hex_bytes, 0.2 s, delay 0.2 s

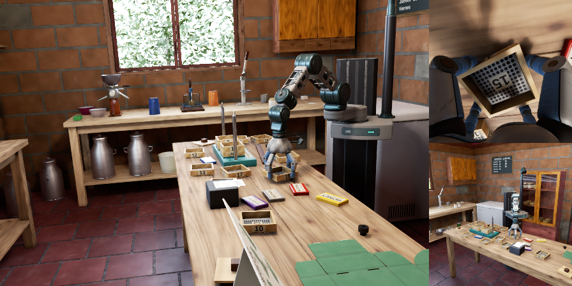R 266 532 1675, 0 100 0, -71 -1 -71, 114, tips 0 -67 157, 68 0 158, 0 67 158, -66 0 158. Base. Camera 567, -1 22 97, 100 5 0

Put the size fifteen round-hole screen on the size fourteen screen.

6E974A69981680B864608800800800800800800800800800800800800800800800
